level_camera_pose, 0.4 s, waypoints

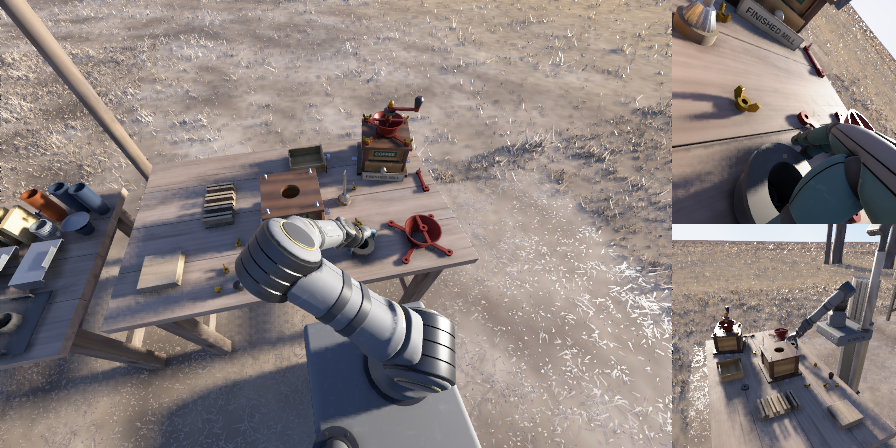R 79 715 431, 0 100 0, 75 0 66, 81, tips 14 -5 105, 19 103 98, 3 92 105. Base. Head -11 54. Camera 1526, 0 81 58, 100 0 0
R520679358500600500575500566081t500500500i500500500m500500500 B500500500 E500500

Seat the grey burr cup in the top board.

R520679358500600500575500566062t501513499i501504498m501481499 E500499
